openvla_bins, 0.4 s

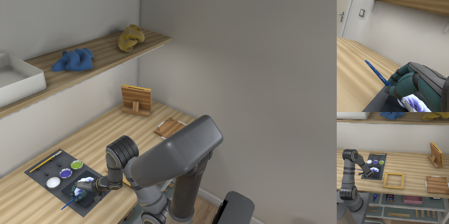R -422 389 1092, -55 79 26, -81 -58 6, 6, tips 13 30 104, 17 48 105, 3 48 105. Base. Camera 1049, 10 -81 -58

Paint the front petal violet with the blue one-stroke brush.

148 127 137 139 91 102 0 128 128 128 128 128 128 128 128 128 128 128 128
